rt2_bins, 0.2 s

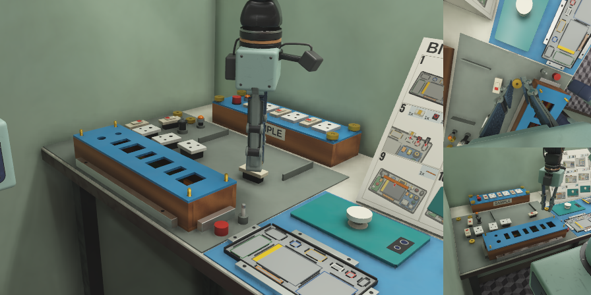R 478 -124 883, 1 0 -100, -81 -59 0, 23. Base. Camera -69 -619 1200, 64 67 -38, 73 -68 2

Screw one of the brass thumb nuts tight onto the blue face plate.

0 102 128 141 128 128 206 228 128 128 128
